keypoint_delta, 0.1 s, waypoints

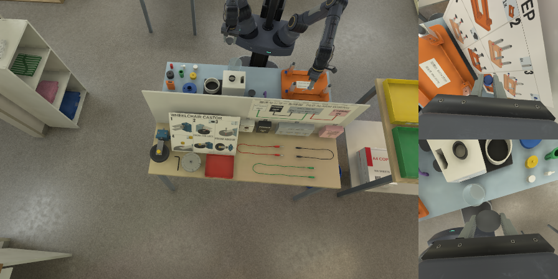R 118 1287 1179, 1 100 0, -96 1 29, 52. L 614 1331 856, -3 93 -36, -54 -32 -78, 20. Base. Camera 1570, -1 93 36, 100 1 0

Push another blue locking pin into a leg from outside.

R500500500490500503508500497 L533499502497507521474495491 B500501500
